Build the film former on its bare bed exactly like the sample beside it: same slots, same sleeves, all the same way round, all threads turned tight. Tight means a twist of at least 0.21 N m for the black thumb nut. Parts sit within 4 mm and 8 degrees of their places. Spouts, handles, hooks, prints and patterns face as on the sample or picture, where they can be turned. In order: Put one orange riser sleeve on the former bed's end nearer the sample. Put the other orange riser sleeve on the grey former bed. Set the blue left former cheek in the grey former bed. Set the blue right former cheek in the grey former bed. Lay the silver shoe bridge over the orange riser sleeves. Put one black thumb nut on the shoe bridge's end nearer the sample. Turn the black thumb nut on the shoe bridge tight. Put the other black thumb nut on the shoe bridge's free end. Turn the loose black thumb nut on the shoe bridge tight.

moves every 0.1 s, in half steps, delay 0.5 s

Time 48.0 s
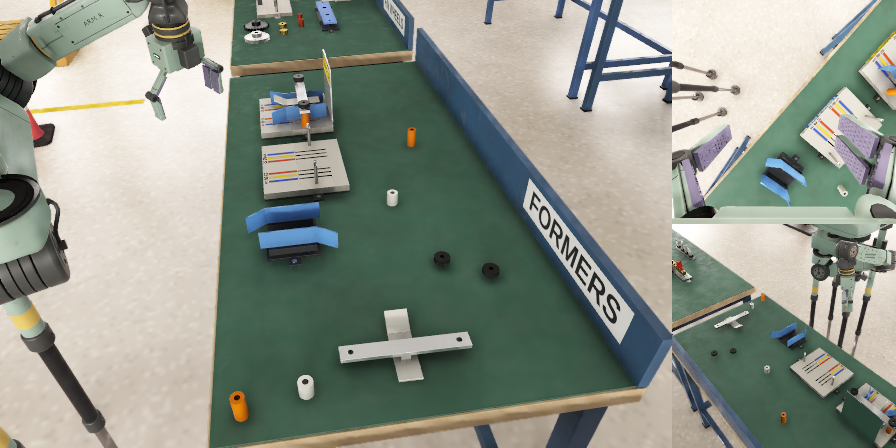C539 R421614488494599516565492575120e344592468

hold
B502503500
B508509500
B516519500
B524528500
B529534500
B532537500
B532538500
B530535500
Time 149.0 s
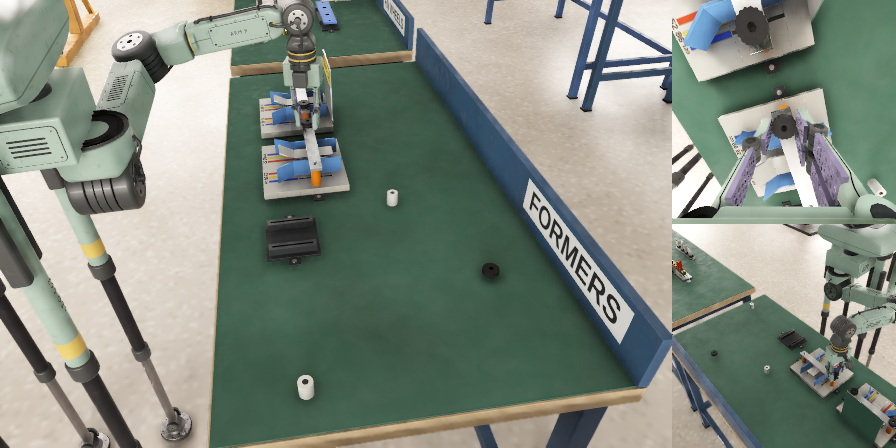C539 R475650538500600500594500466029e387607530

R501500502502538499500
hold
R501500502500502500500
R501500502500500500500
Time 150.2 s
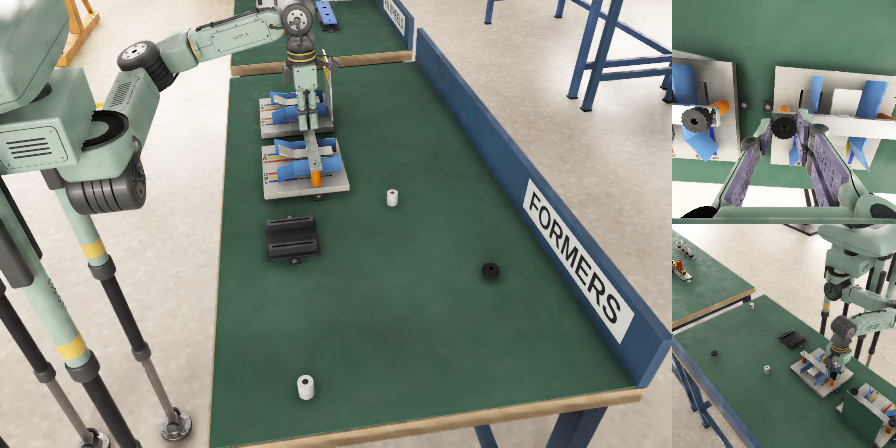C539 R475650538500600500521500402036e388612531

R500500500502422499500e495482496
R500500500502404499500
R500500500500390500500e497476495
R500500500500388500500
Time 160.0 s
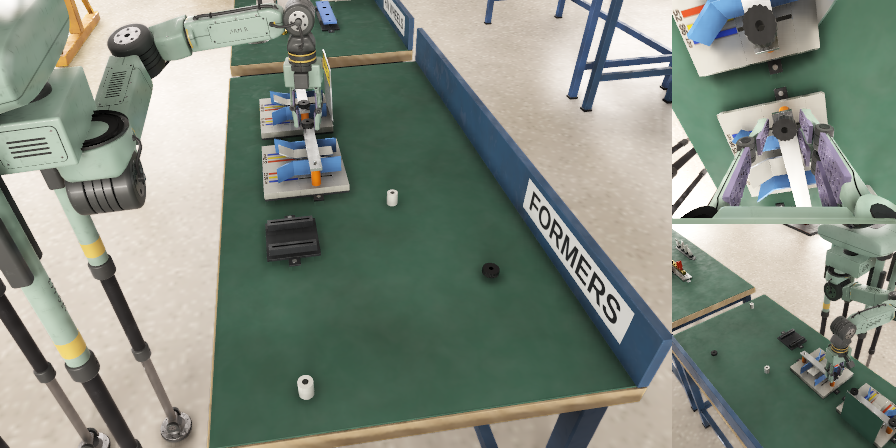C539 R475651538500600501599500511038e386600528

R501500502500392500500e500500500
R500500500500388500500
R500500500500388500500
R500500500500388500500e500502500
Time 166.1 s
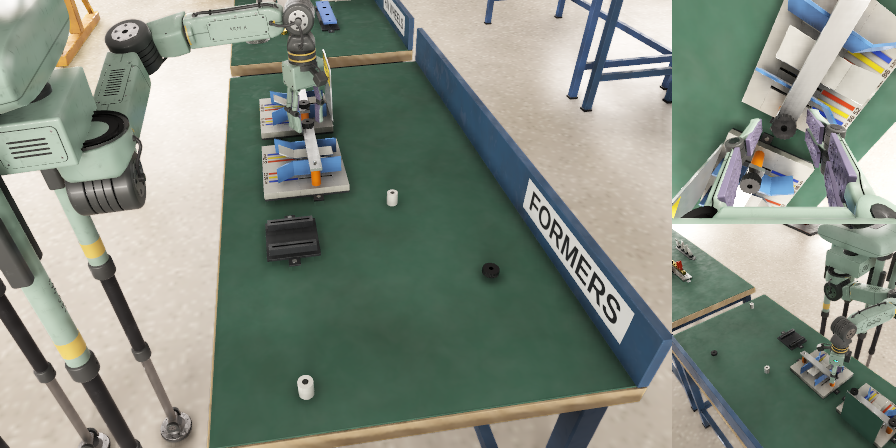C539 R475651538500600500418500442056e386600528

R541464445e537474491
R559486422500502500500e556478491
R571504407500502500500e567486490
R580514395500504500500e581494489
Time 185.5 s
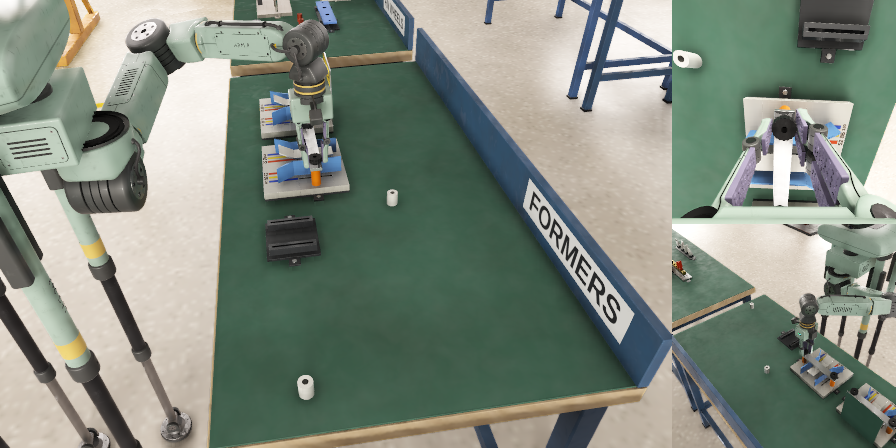C539 R481650495500600500400500502029e398603529

R500500500500612500500e502498499
R500500500500610500500e499492498
R500500500500610500500e499494498
R500500500500610500500
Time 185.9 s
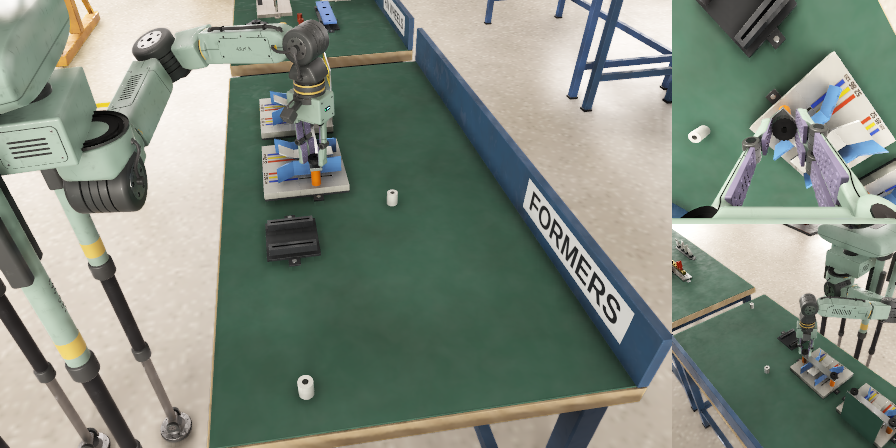C539 R481650495500600500430500571029e399606530

R500500500500610500500e502498499
R500500500500610500500e500498500
R502500499500610500500e499490498
R502500499500610500500e497494499
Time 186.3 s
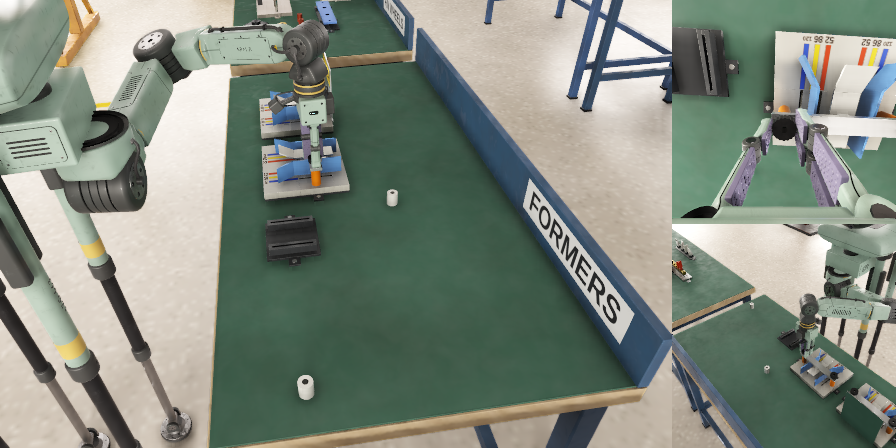C539 R481650495500600500501500600029e399605529

R502500499500610500500
R502500499500610500500e500500500
R502500499500610500500e497496499
R501500497500612500500e496490498
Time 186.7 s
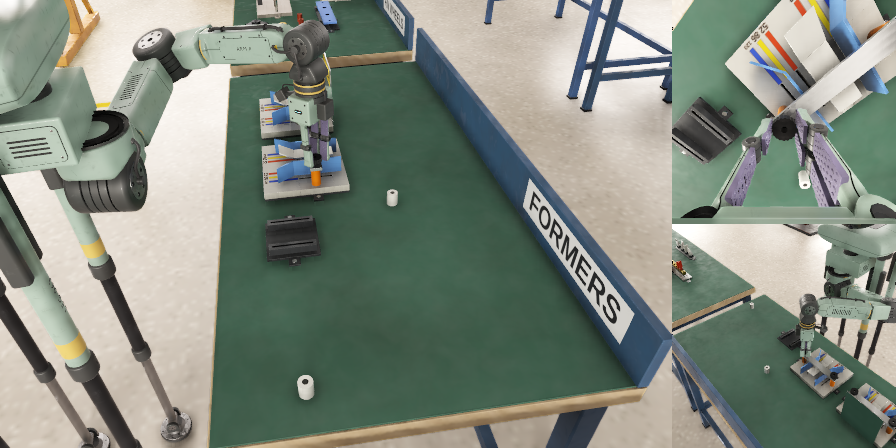C539 R481650495500600500563500577029e399606529

R501500497500612500500e497496499
R501500497500610500500e501506502
R499500498500612500500e498502501
R499500498498610501500e500500500
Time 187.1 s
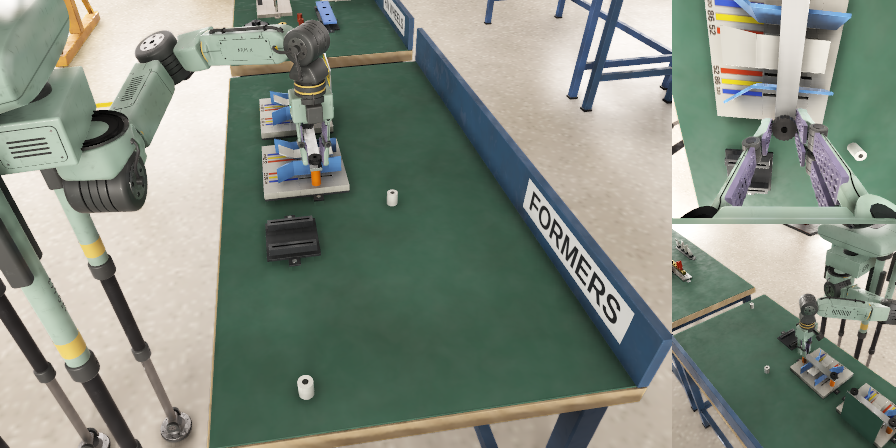C539 R481650495500600500600500502029e399605529

R499500498498612501500
R499500498500610500500e509530506
R499500498500598500500
R499500498500580500500e509524504
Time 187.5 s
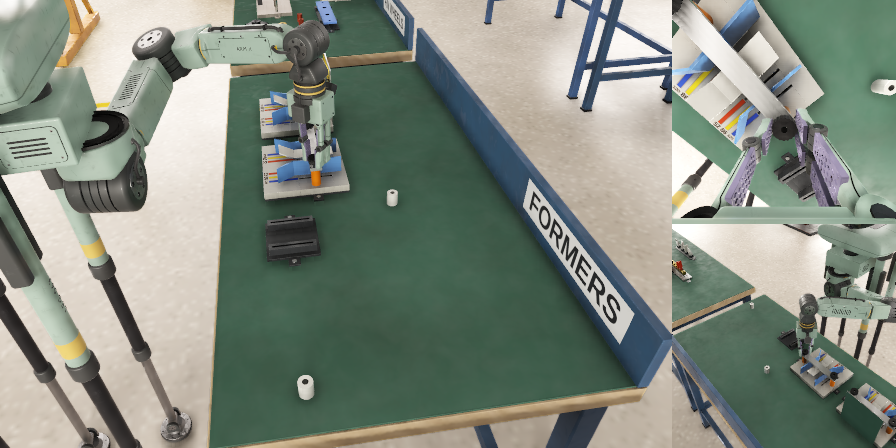C539 R481650495500600501573501431029e399606529

R499500498500552500500
R499500498500524500500
hold
hold
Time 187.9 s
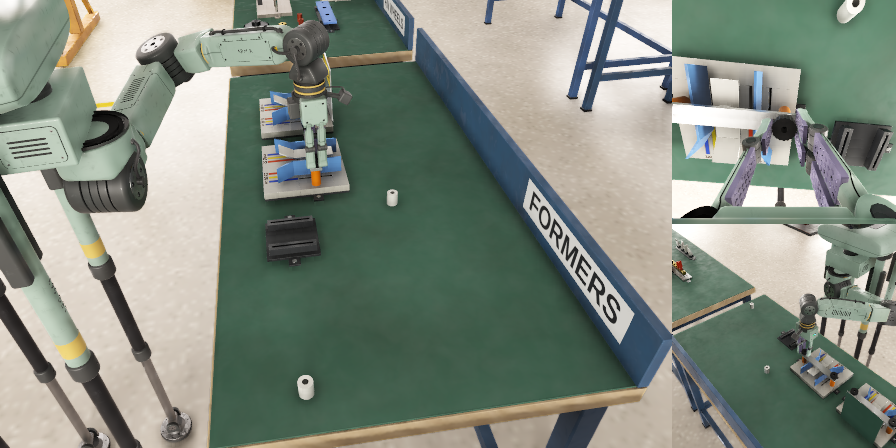C539 R481650495500600501513501401029e400609530

R499500498500500500510
R499500498500500500509
hold
hold
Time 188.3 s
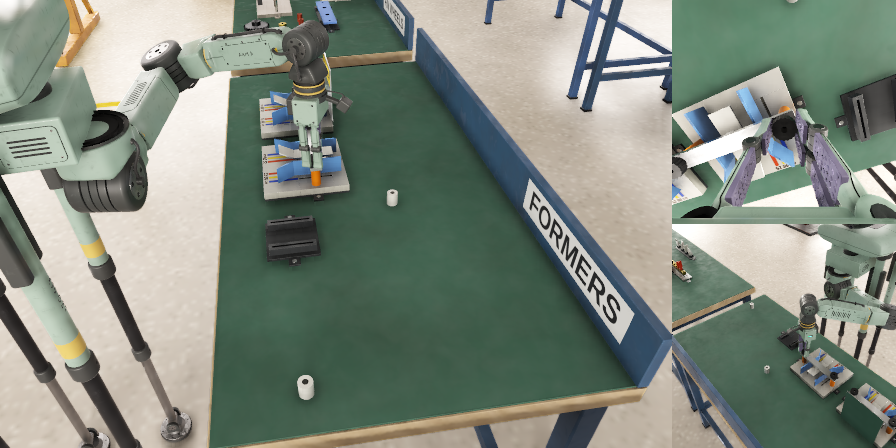C539 R481650495501600500473501404029e401612531

R498500501500492500500
R500500500500472500500e496488498
R500500500500448500500
R501500502500420500500e492472495
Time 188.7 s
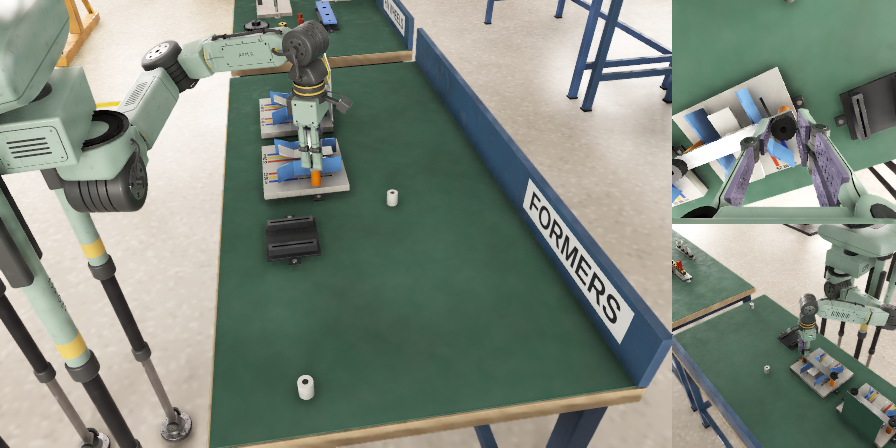C539 R481650495501600500472501404035e401613531

R500500500498402501500
R500500500500394500500e489464493
R500500500500390500500e486458490
R500500500500390500500
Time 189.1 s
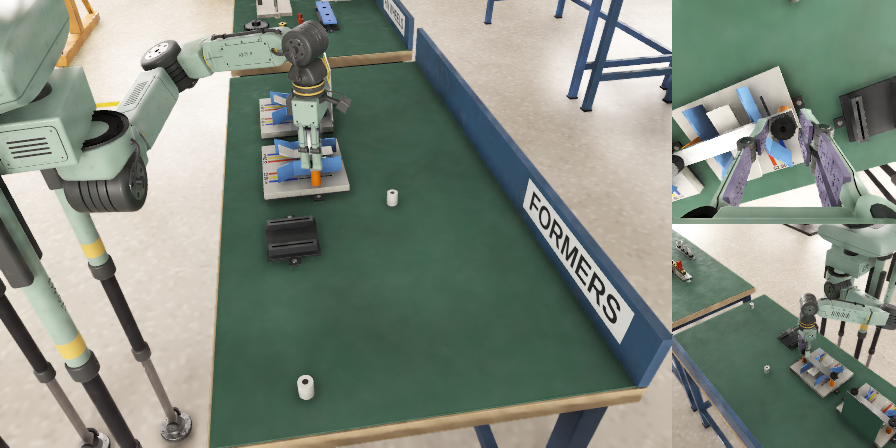C539 R481650495501600501485501401038e401611530

R500498500500388500500e488460489
R500500500500390500500e490460488
R500500500500388500500e493476493
R500500500500390500500e497496499
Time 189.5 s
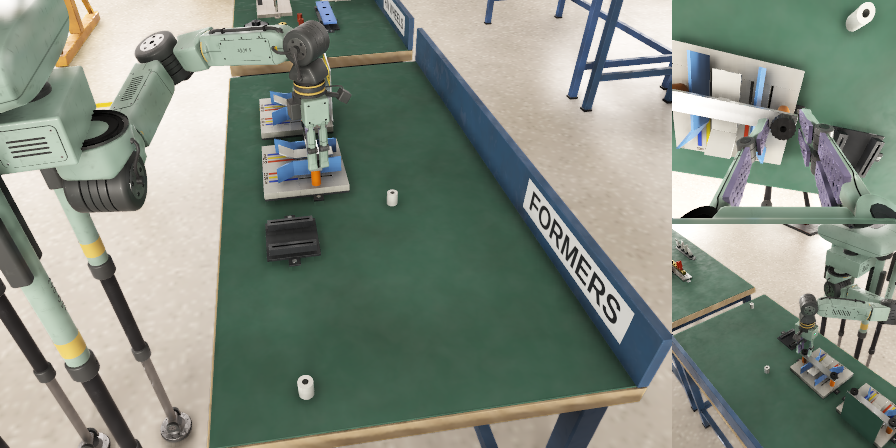C539 R481650495500600501551501414038e399604529

R500500500500392500500
R500500500500392500500e498500501
R500500500500390500500e498502501
R500500500500390500500e500510504
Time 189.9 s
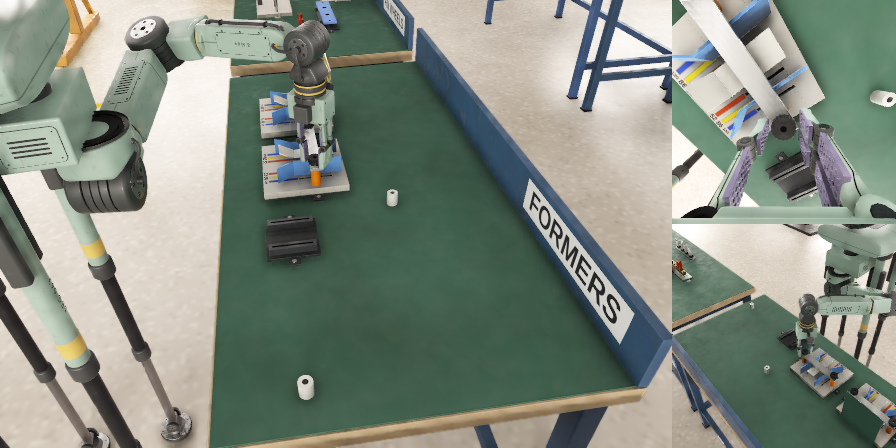C539 R481650495500600501594501466038e397597527

R500500500500388500500
R500500500500392500500e498504501
R500500500500388500500
R500500500500388500500e501506502
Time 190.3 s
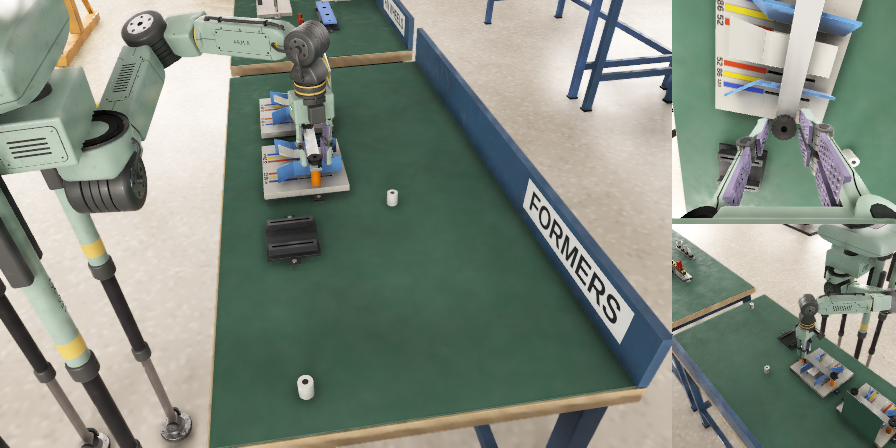C539 R481650495500600500587500549038e397597527

R500498500500388500500
R500500500500392500500e500508504
R500500500500390500500
R500502500500388500500e500500500
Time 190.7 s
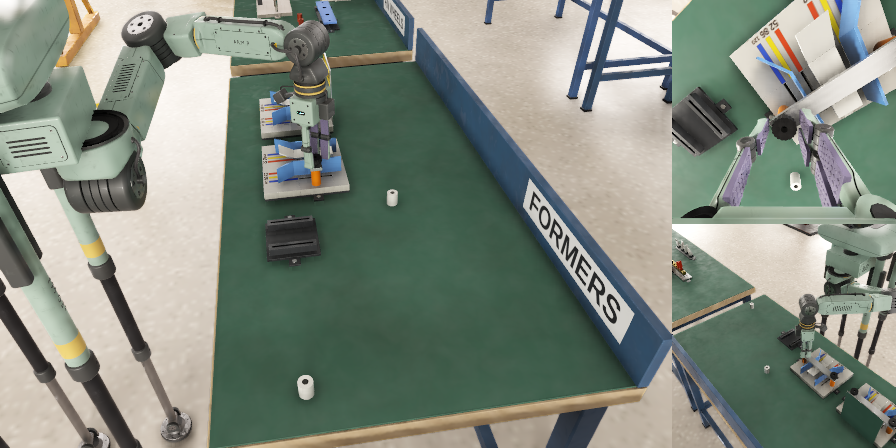C539 R481650495500600500528500596038e397597527

R500500500500388500500e500502500
R500500500500390500500e501506502
R500500500500388500500e501506502
R500500500500390500500
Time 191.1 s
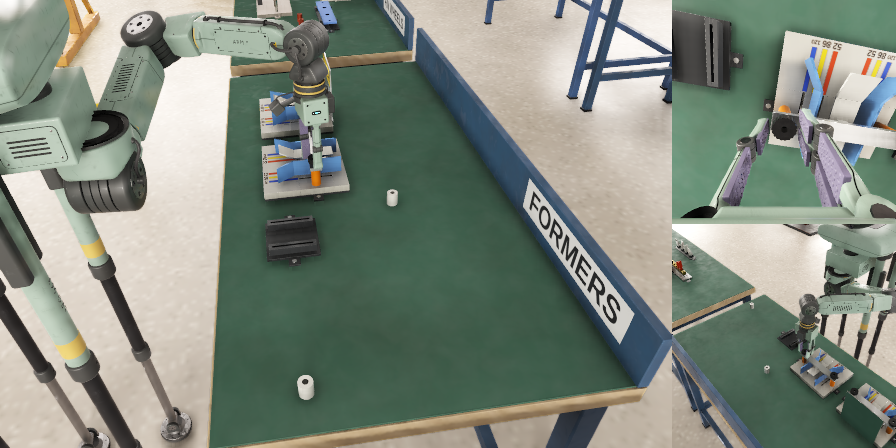C539 R481650495500600500453500588038e397597527

R500500500500388500500e500502500
R500500500500390500500
R500500500500396500500
R500498500500410500500
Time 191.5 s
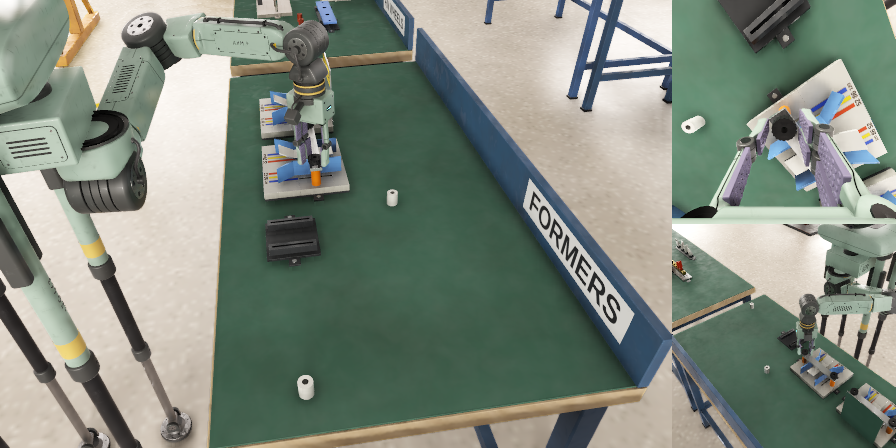C539 R481650495500600500404500529038e397597527

R500500500500432500500
R500500500500464500500
hold
R500500500
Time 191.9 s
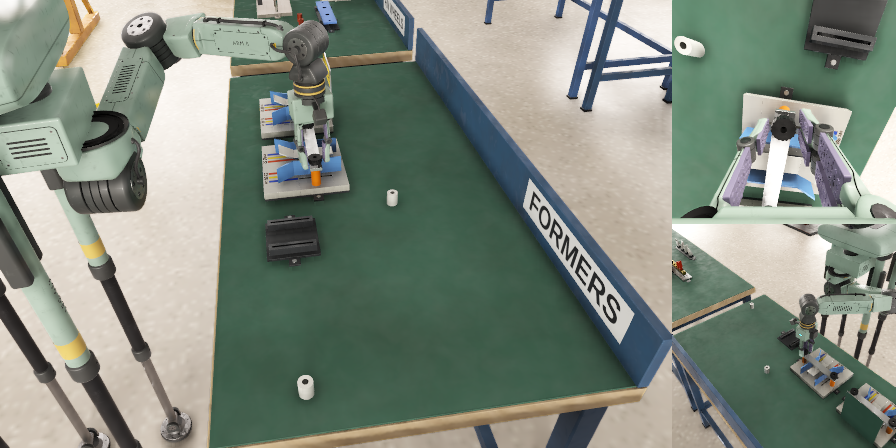C539 R481650495500600500411500454038e396595526

hold
R500500500500500500486
R500500500
hold
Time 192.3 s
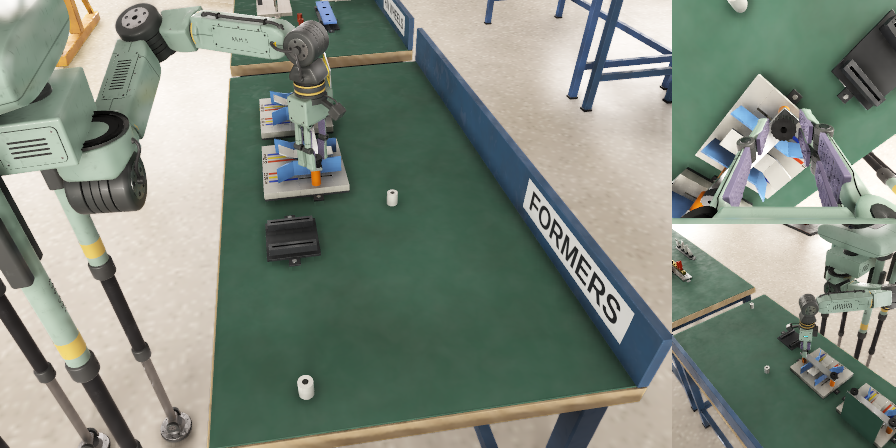C539 R481650495500600500437500423038e396591524

hold
hold
hold
R499500498500506500500
R499500498500526500500
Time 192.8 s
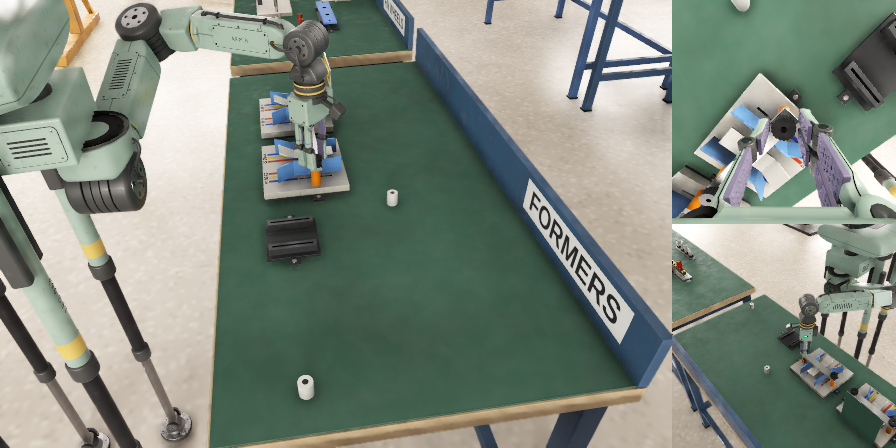C539 R481650495500600500437500423030e396591524

R499500498500552500500
R499500498500580500500e506530513
R499500498498600501500
R499500498498610501500e509538514
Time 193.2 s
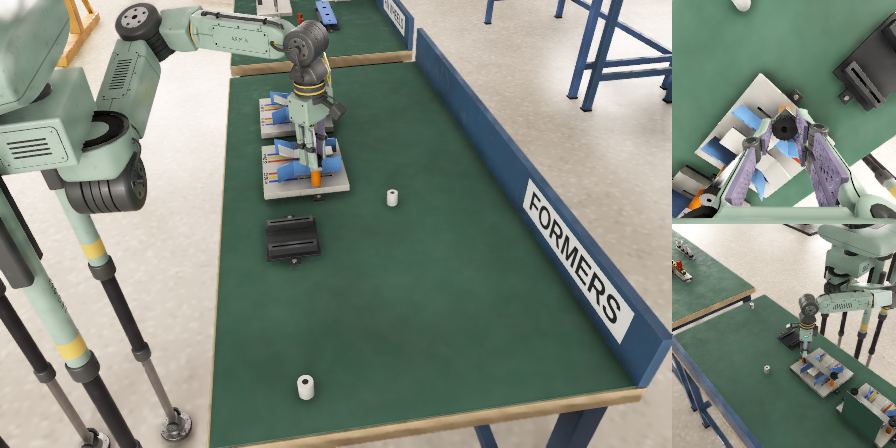C539 R481650495500600500436501423029e395591525

R499500498500612500500
R499500498500610500500
R500500500500614500500e512542511
R500500500498614501500e505514504
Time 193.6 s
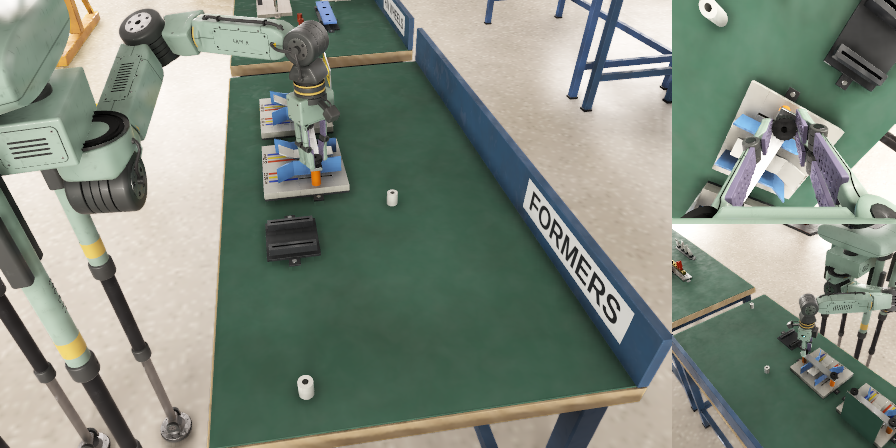C539 R481650495500600500411501455029e397597527

R500500500500612500500e500500500
R500500500500608500500e506510501
R500500500500612500500e500500500
R500500500500612500500e502498499
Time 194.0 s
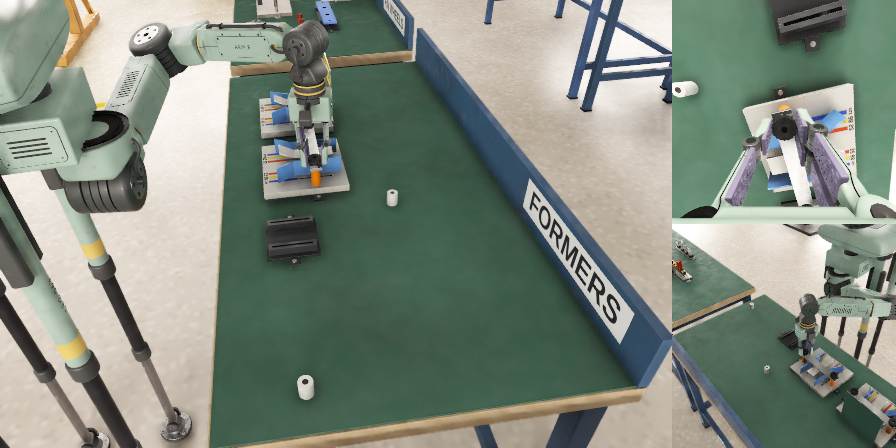C539 R481650495501600500405500530029e399606529

R500500500500610500500e499492498
R500500500500608500500e502498499
R500500500500610500500e504510502
R500500500500612500500e500500500
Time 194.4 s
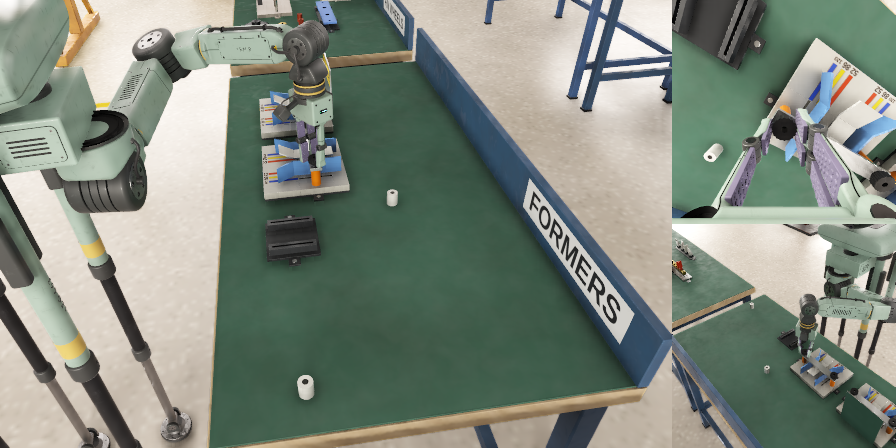C539 R481650495500600500453500588029e399606530

R500502500500612500500e500500500
R500502500500610500500e498488497
R500502500500612500500e497496499
R502502499500608500500e504508502
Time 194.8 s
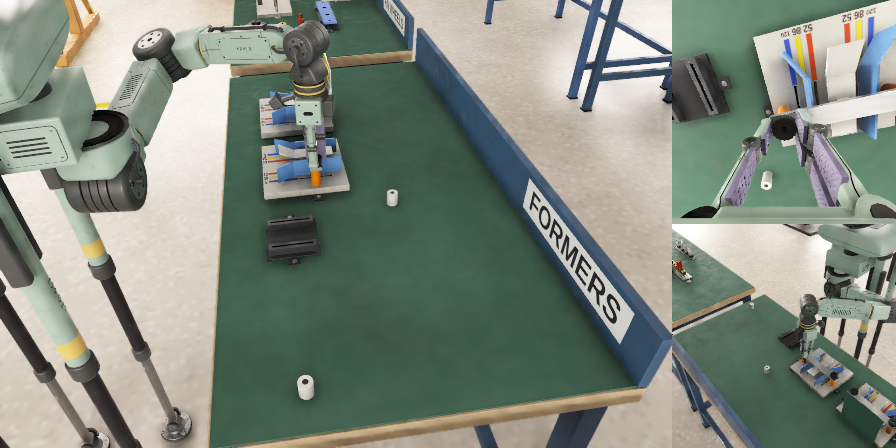C539 R481650495500600500519500598029e399606529

R502502499500610500500e500500500
R502502499500610500500e500500500
R502502499500610500500e501506502
R502502499500610500500e498502501
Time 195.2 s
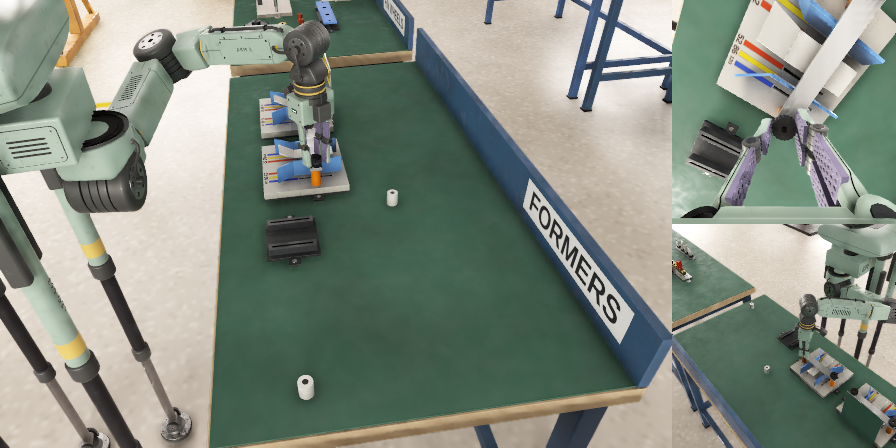C539 R481650495500600500588500548029e399605529

R501502497500610500500e501508502
R501502497500608500500e498502501
R499502498500610500500e498502501
R499502498500612500500e504512502
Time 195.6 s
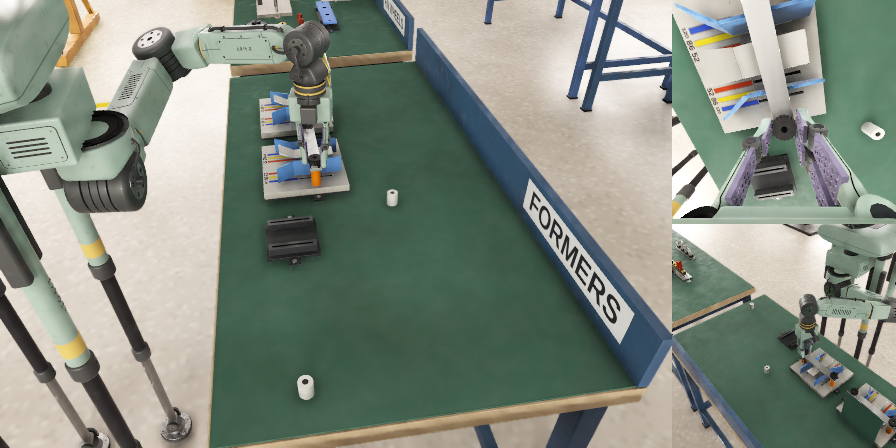C539 R481650495500600500596501472029e399606529

R499502498498606501500e508524505
R499502498498590501500
R499502498500566500500
R499502498500536500500
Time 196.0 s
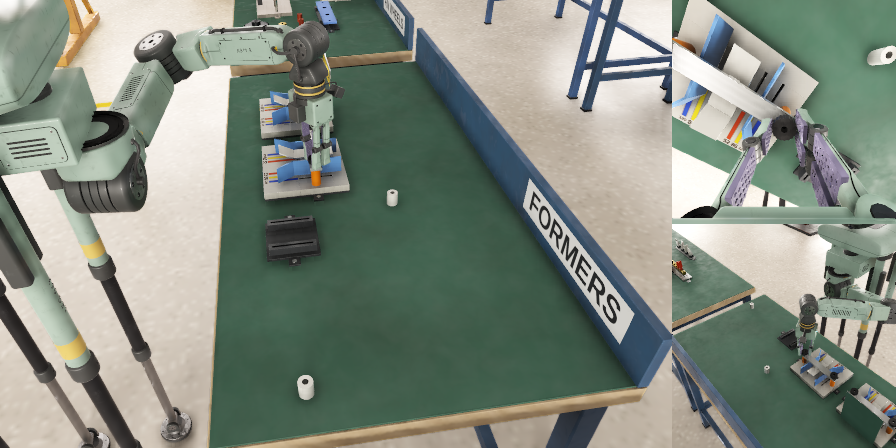C539 R481650495500600501549501413029e399606530

hold
hold
R500500500500500500500
hold
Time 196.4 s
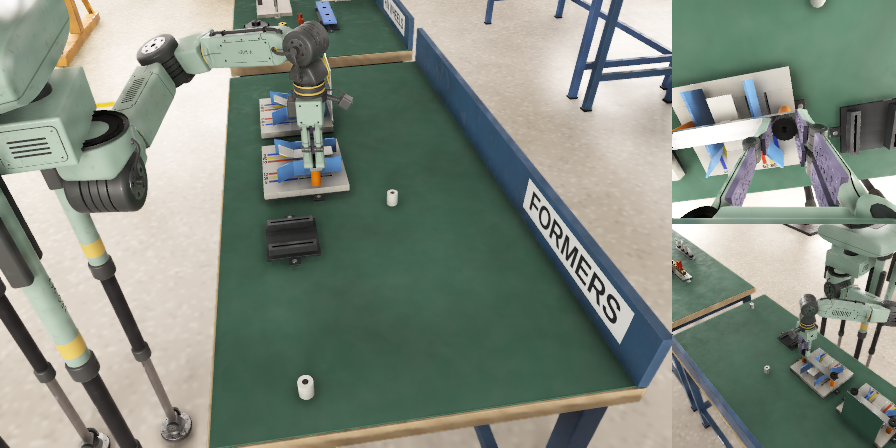C539 R481650495500600501489501401029e400610530

hold
hold
hold
R500500500500500500510
R500500500500500500509
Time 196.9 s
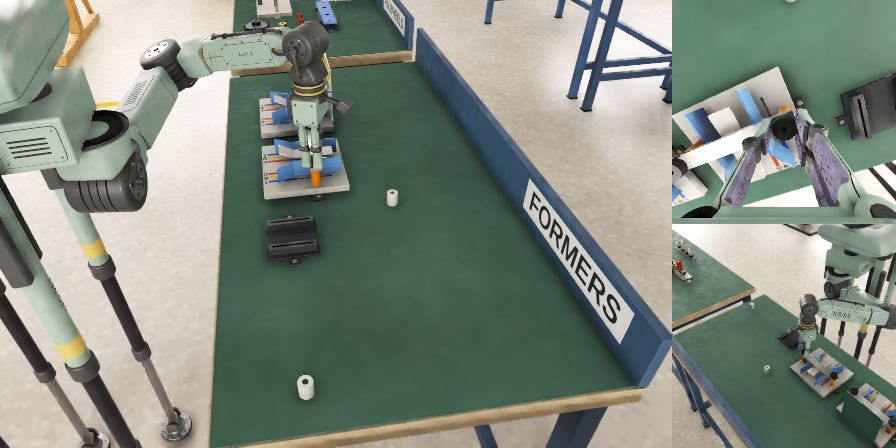C539 R481650495501600500473501404029e401612531

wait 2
R500500500500488500500
R499500498500466500500
R499502498500440500500e493480497
R500502500500414500500
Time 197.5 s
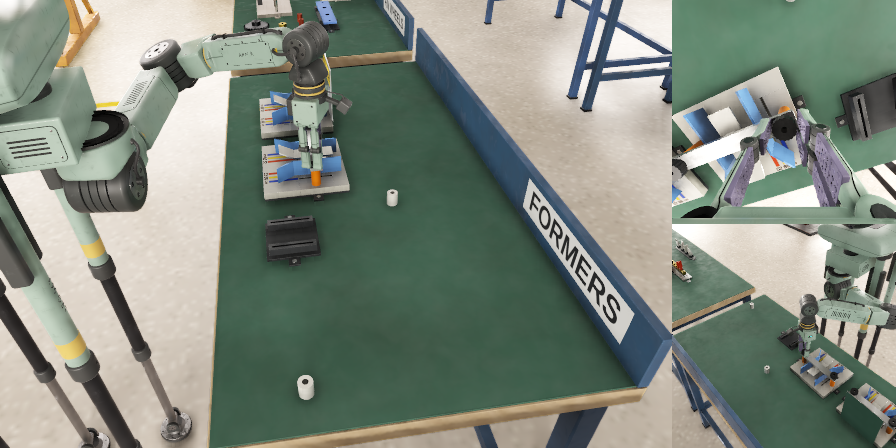C539 R481650495501600500473501404038e401612531

R500500500498396501500e490462492
R500500500498390501500
R500498500500390500500e489460490
R500500500500388500500
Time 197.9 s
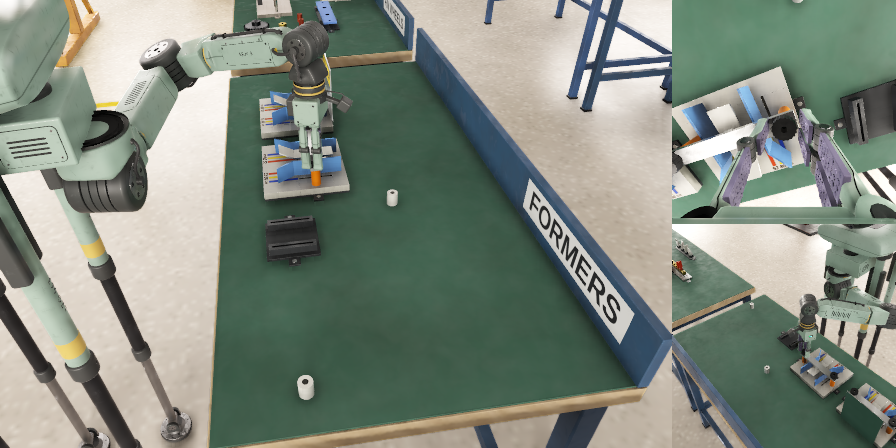C539 R481650495501600500488501401038e400610530

R500500500500392500500e490460488
R500500500500390500500
R500498500500388500500e496482493
R500498500500390500500
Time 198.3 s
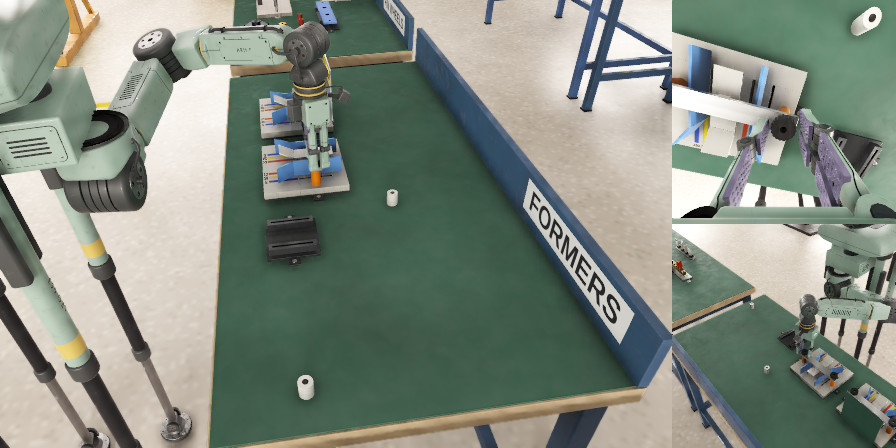C539 R481651495500600500557500418038e398603529

R500500500500390500500e499506503
R500500500500392500500
R500502500500392500500e501506502
R500500500500390500500e500500500
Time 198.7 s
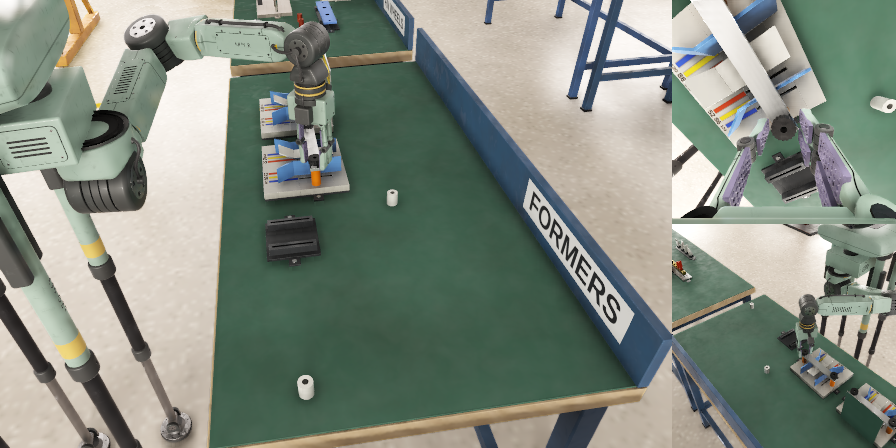C539 R481651495500600500596500471038e397597527

R500500500500390500500e500498500
R500500500500390500500e500500500
R500500500500390500500e500502500
R500500500500388500500e501508502
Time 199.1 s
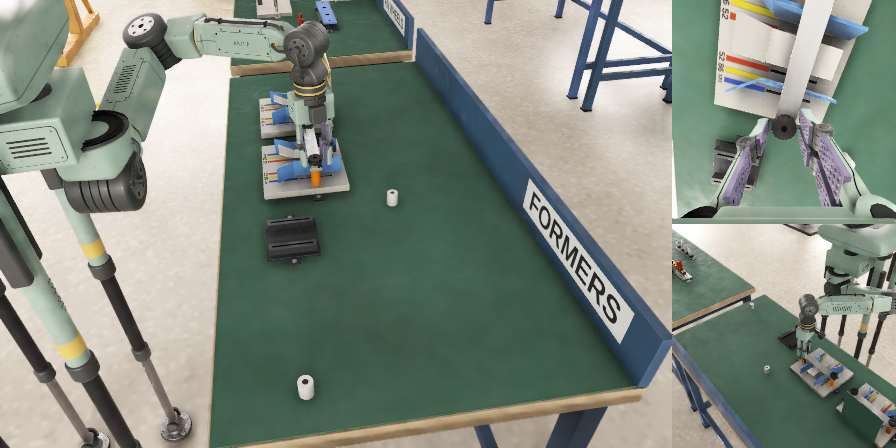C539 R481650495500600500584500555038e397596527

R500498500500390500500
R500500500500388500500e501504502
R500500500500392500500
R500502500500390500500e498502501
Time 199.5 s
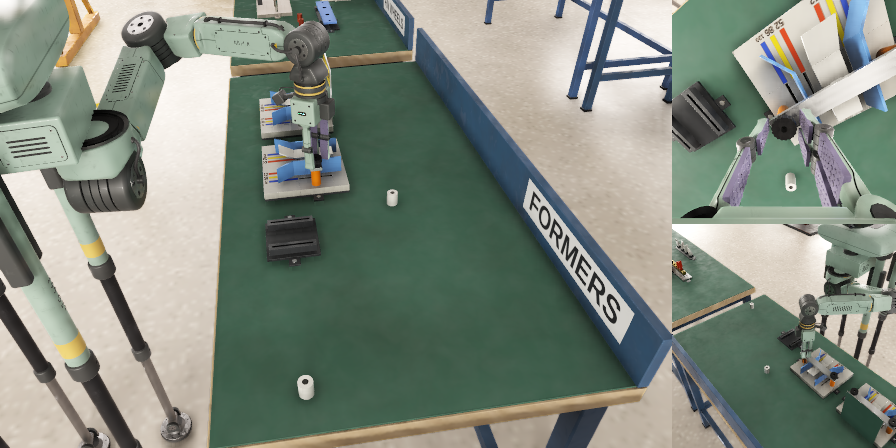C539 R481650495500600500531500595038e397596527

R500500500500390500500e497496499
R500500500500390500500e500510504
R500500500500390500500
R500500500500392500500e499496498
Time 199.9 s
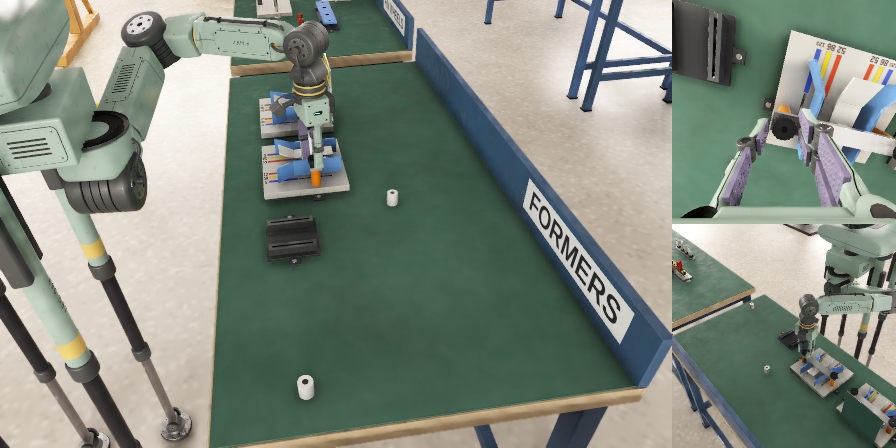C539 R481650495500600500447500585038e397597527

R500500500500392500500e498502501
R500500500500390500500
R500500500500400500500
R500500500500416500500
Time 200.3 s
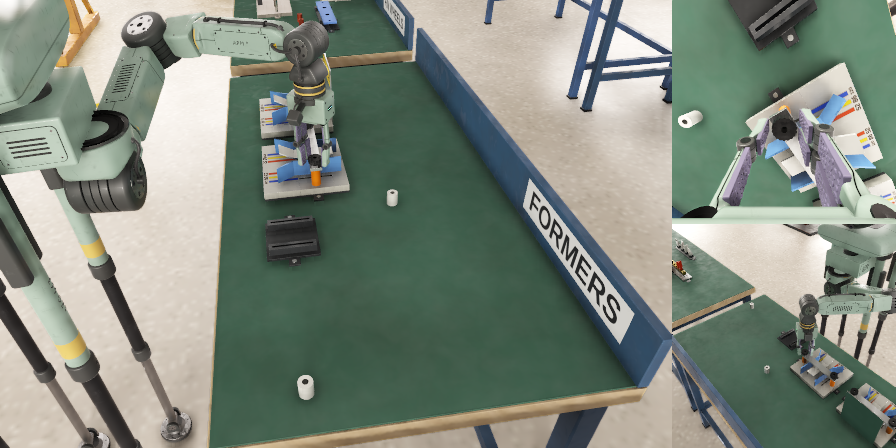C539 R481650495500600500402500522038e397597527

R500500500500440500500
R500500500
R500500500500492500500
hold
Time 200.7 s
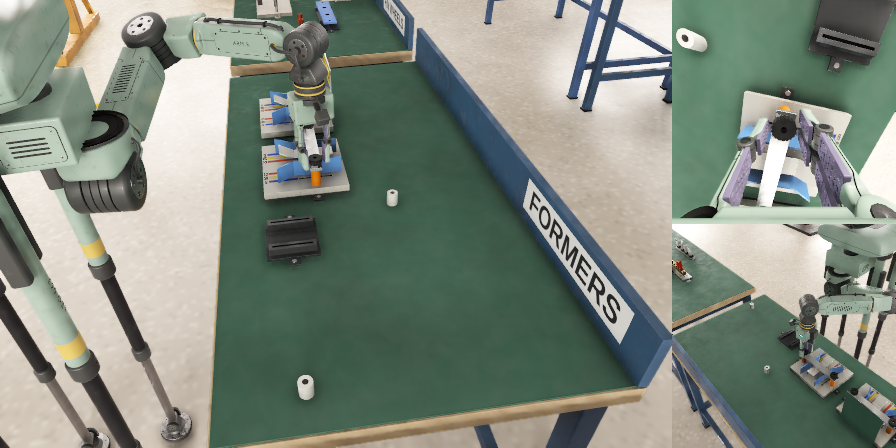C539 R481651495500600500414500449038e396594526

R500500500
R500500500500500500486
hold
hold
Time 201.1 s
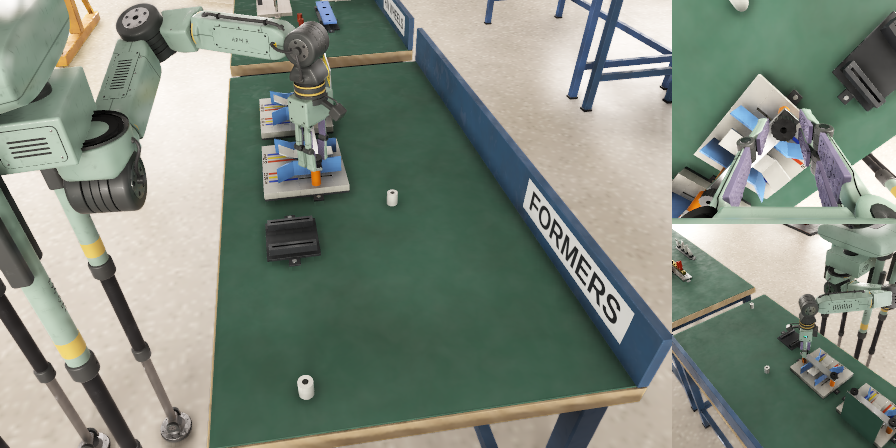C539 R481651495500600500436500423038e396592525

hold
hold
hold
R499500498500512500500
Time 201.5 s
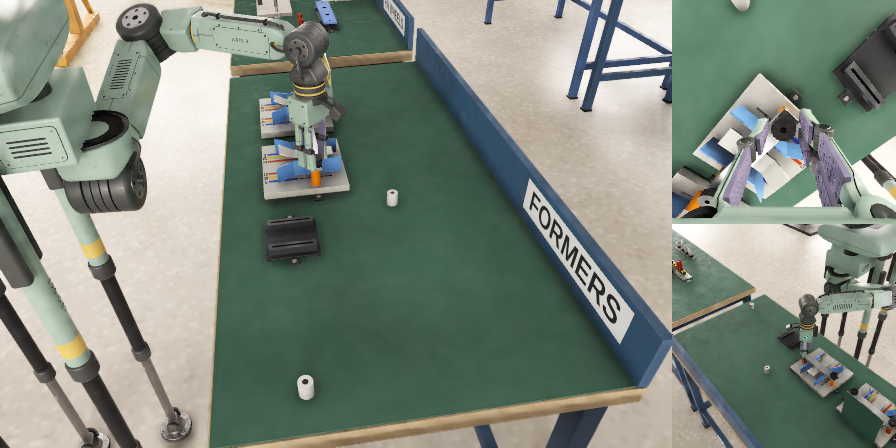C539 R481651495500600500437500422037e396592525

R499500498500534500500e500510504
R499500498500562500500
R499500498500586500500
R500500500500604500500e507540515
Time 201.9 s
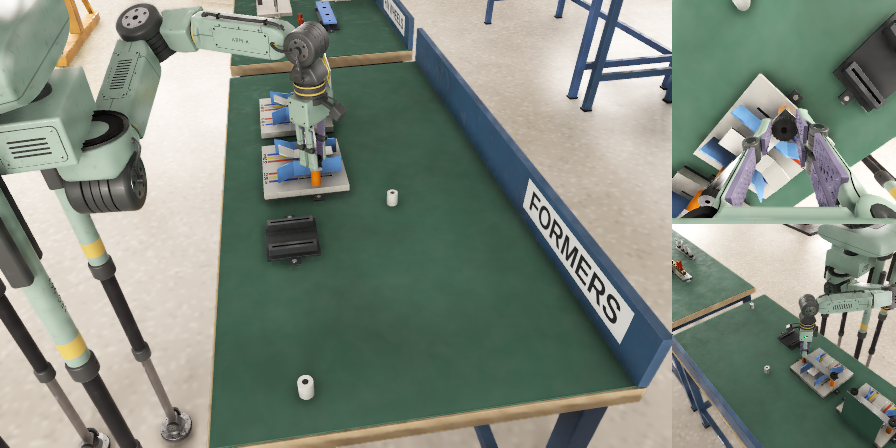C539 R481651495500600500437500422029e396592525

R500500500500610500500
R500500500500612500500e509540514
R500500500500610500500
R500500500500610500500e511538510
